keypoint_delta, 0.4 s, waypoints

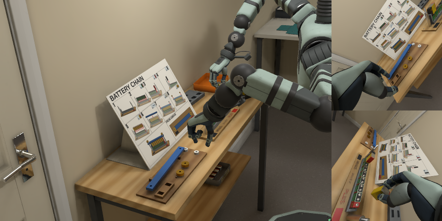R 179 677 1626, -1 100 1, -89 0 -46, 12, tips 13 27 104, 20 51 105, 6 51 105, -8 36 47. L 64 629 1079, 0 100 0, 82 -1 -57, 16, tips 13 -19 105, 13 -60 105, 5 -36 62, -9 -34 55. Base. Camera 1623, -3 43 90, 100 7 0

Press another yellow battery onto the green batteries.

R486505453493500485510500516t502519493i499491497m498490496r500499500 L500500499503501499496501504t500500500i500501500m500500500r500500499 B500500500
